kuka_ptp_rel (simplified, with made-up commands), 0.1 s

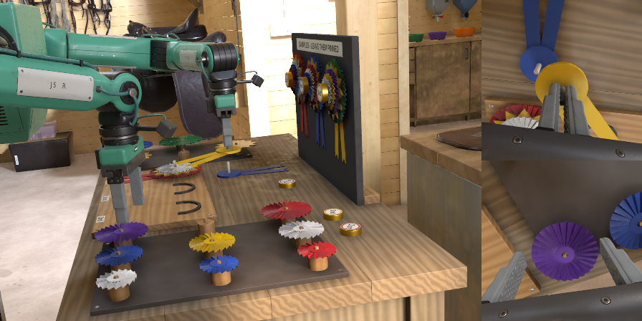R joints 58 96 -74 136 80 -76 57, 342 -429 964, 0 0 -100, -27 -96 0, 86. L joints 81 13 -87 88 -99 91 -109, 580 -35 979, 0 0 -100, -7 -100 0, 6. Torso joints 688. Base. Camera 401 -1429 1281, 14 96 -24, 98 -17 -8

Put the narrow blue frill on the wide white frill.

R: PTP_REL {A1 0.38, A2 2.57, A3 -1.48, A4 -1.82, A5 0.82, A6 1.72, A7 -4.32}
L: PTP_REL {A1 -0.27, A2 -2.40, A3 -0.21, A4 -0.56, A5 0.15, A6 -0.06, A7 -1.00}
L: GRIP(0.4)
SET_torso({t1 1.5})
